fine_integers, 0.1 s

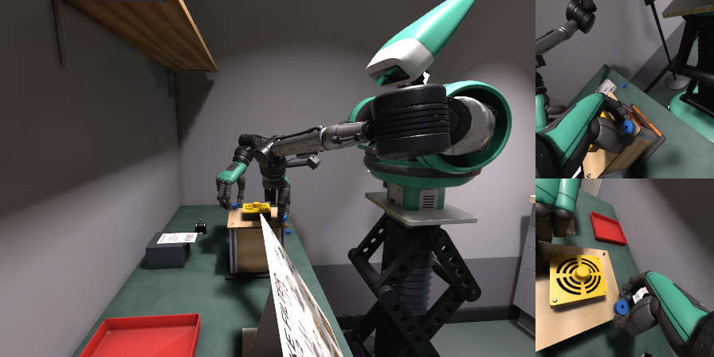R 521 -98 178, -1 -1 -100, 67 74 -1, 34, tips 15 22 124, 24 71 126, 7 71 125, -10 40 66, -21 39 60. L 378 38 182, 0 0 -100, 26 97 0, 20, tips 15 -28 125, 23 -64 125, 6 -63 125, -10 -43 56, -22 -42 51. Base. Camera 473 798 450, -7 -98 -21, -100 7 0
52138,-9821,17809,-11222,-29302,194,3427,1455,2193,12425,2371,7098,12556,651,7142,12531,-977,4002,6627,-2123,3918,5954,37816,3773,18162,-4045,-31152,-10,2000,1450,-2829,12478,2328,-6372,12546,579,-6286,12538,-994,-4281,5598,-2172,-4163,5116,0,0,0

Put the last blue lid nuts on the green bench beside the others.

52135,-9836,17807,-11226,-29300,200,2170,1455,3043,12425,2371,6498,12556,651,6292,12531,-1045,3999,6655,-2114,3941,6004,37803,3774,18166,-4045,-31151,-12,515,1607,-3890,12184,2298,-5743,12341,660,-5887,12346,-1005,-4309,5576,-2135,-4163,5117,-5,-10,1
